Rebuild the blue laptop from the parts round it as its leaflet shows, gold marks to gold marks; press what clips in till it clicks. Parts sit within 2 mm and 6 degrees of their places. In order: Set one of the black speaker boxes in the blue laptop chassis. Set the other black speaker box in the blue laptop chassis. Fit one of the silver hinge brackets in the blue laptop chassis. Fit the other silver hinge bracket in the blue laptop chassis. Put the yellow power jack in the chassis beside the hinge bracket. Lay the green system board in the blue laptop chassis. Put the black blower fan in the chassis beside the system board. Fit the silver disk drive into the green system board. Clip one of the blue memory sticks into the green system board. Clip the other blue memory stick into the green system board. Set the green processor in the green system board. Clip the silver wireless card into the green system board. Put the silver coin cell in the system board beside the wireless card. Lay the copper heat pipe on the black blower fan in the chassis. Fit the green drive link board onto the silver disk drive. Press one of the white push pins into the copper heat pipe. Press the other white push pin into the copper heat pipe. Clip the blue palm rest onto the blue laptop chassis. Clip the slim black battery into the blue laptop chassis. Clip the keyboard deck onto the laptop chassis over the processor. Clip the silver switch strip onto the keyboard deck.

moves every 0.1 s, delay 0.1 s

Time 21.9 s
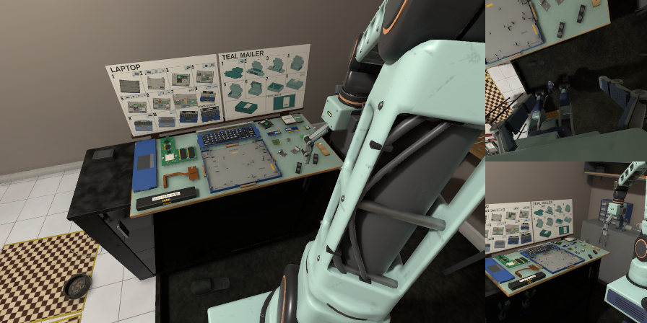C546 R567606358500600500597500523138e538500284

hold
B503498500
B512493500
B525486500
B537479500
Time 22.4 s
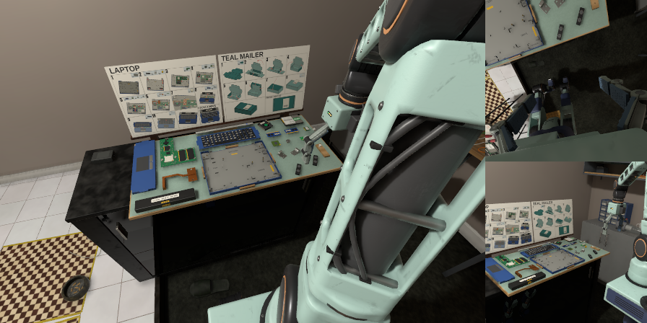C546 R567606359500600500597500523138e538499284

B545474500
B550472500
B552471500
B551471500
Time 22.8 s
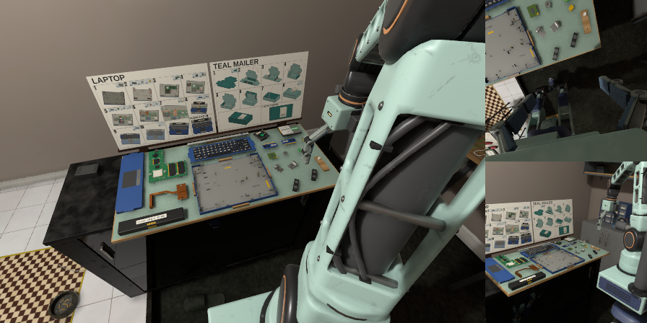C546 R567606358500600500597500523138e537500281

B548472500
B540477500
B531482500
B520489500
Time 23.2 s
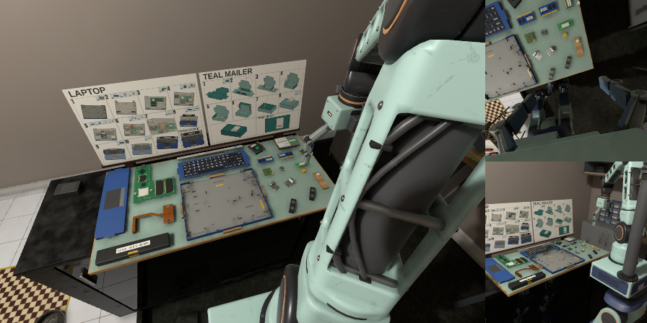C546 R567606358500600499597500523138e537500282

hold
hold
hold
hold
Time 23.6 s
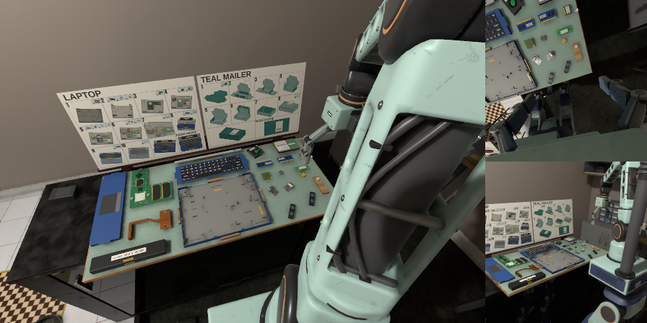C546 R567606359500600500597500523138e538500285

hold
hold
hold
R498504499500500500460
R496509498500500500460
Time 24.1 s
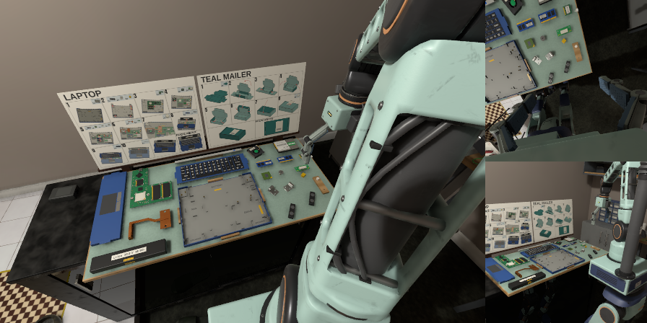C546 R567606358500600500597500523138e538500284

R491518495500502500460
R487526493500505500460
R483534491500511500460
R481540490500517500460
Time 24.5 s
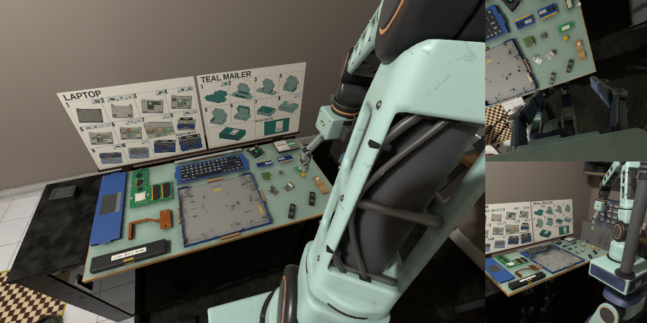C546 R563613357500600500598500520102e537500285

R479543489500520500460
R479543489500520500460
R480542489501520500471
R483542490501519500500
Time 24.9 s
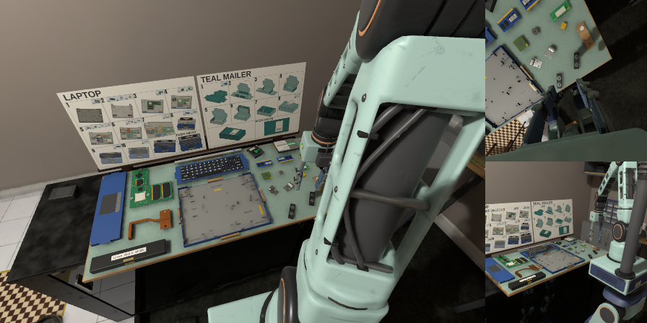C546 R555632352500600499600500492044e536501291

R487538492500515500500
R492530496500510501500
R496521498
R498514499
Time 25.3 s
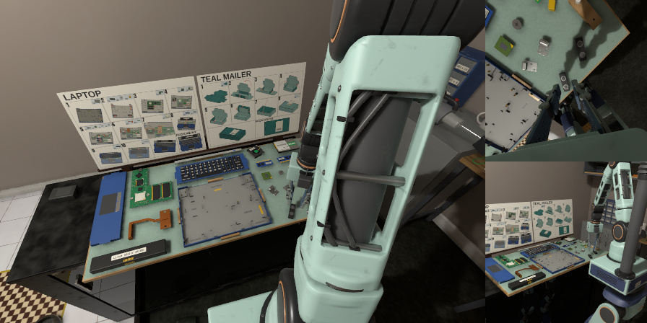C546 R549648349500600500595500470029e535505301

R500507500
R500503500
R500501500
hold
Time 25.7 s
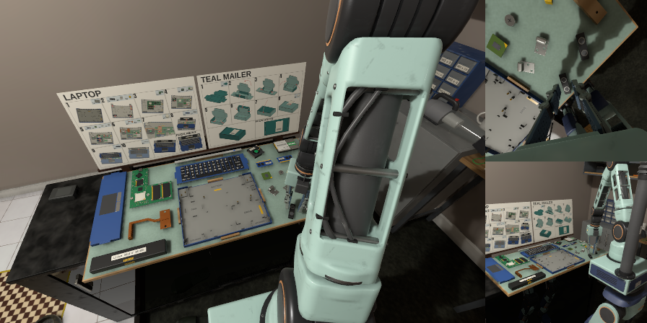C546 R549652348500600500595500469029e536507305

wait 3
R500504500
R499508500500499499500
R499510500
R499509500
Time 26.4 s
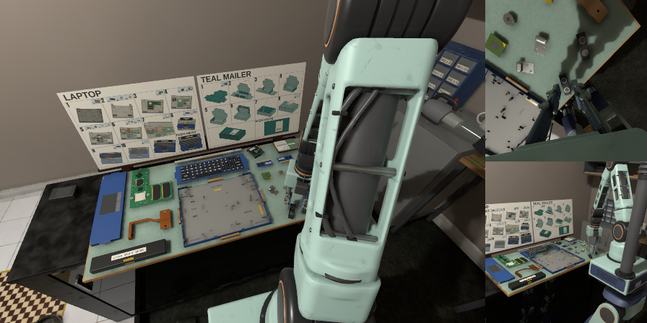C546 R548654349500600500595500470029e536508306

R500507500
R500505500
hold
hold
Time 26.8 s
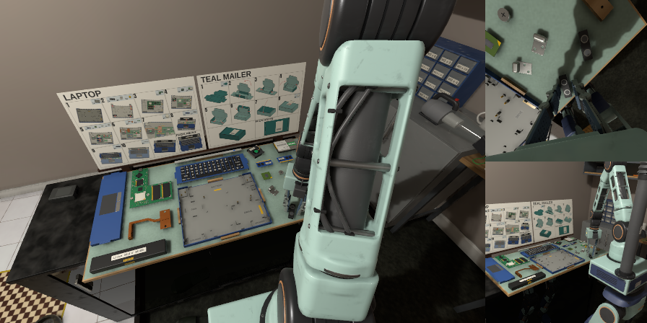C546 R548657348501600500595499470029e536510309

hold
R500500500500500500481
hold
hold
hold
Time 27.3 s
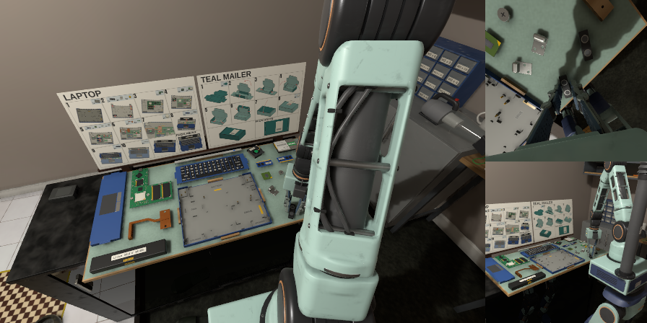C546 R548657349501600500595499470018e536510309

hold
hold
R500498500
R500493500
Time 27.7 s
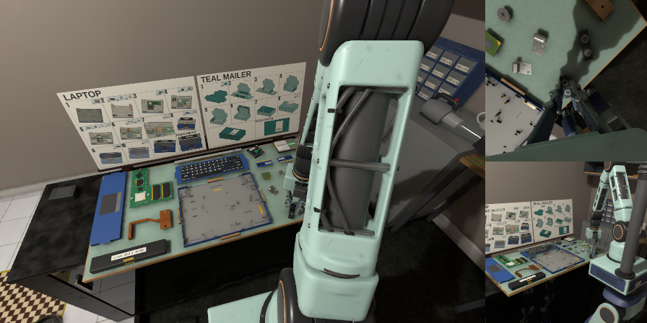C546 R548657349501600500595499470017e536510309

R496488498500503500500
R489484496500508500500
R483484494500514500500
R480489492500520500500
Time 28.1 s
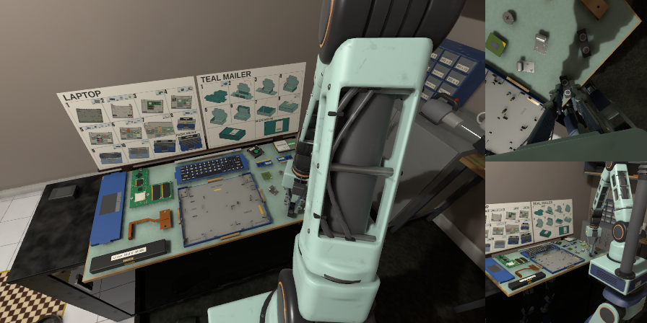C546 R546652348501600500594500465017e534507304

R479494492500524500500
R479497493500525500500
R479499493499525501500
R478499493500525501500
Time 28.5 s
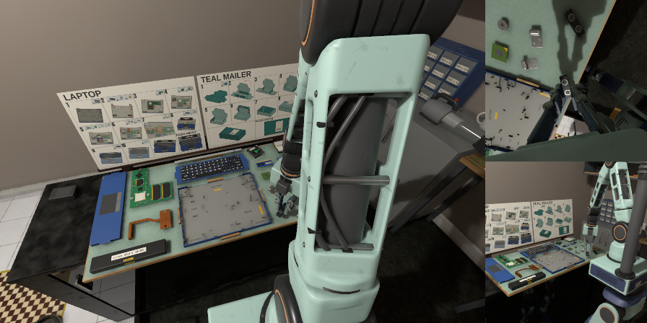C546 R537649344501600500577499436017e527504299

R478500492500525500500
R478500491500525500500
R479501492500523500500
R480501493500519501500
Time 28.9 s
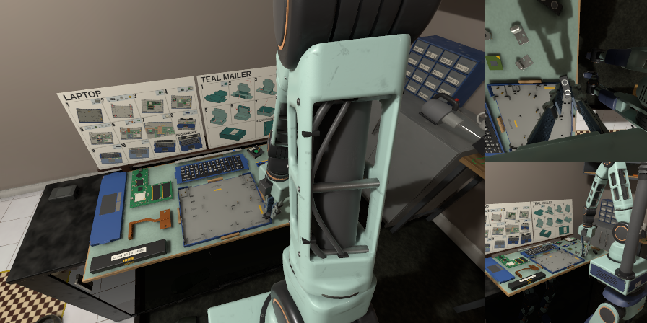C546 R528649341501600500547499412017e522504296

R483503493499513501500
R488505495499506500500
R493506498500502500500
R497504500
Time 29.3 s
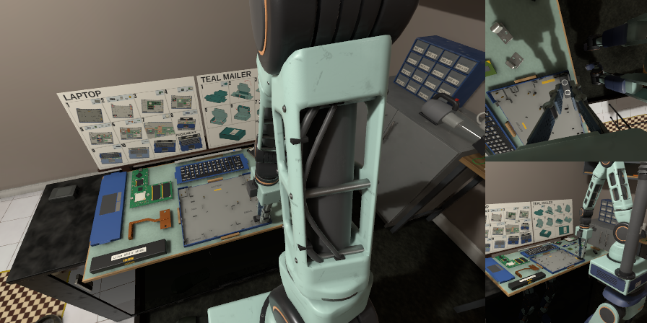C546 R521650338501600499529499404017e518504295

R500502500
hold
hold
R500500500
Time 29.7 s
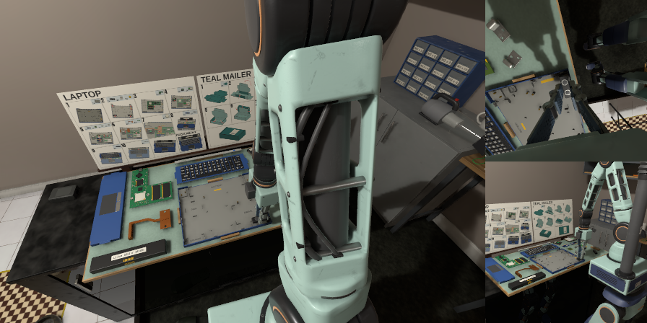C546 R520651338500600499529499404017e517504296

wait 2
R500504500
R499507500
R499508500
R500507500
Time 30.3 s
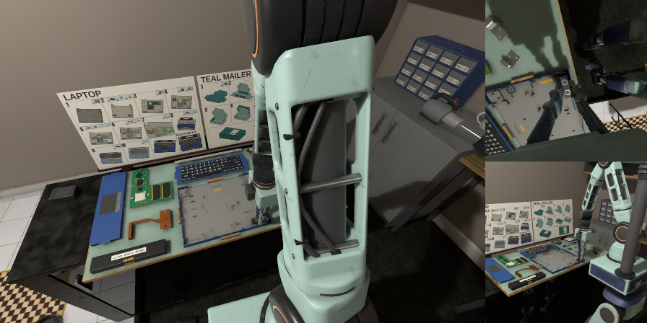C546 R520653338500600499529499404017e517505298

R500505500
R500503500
hold
hold
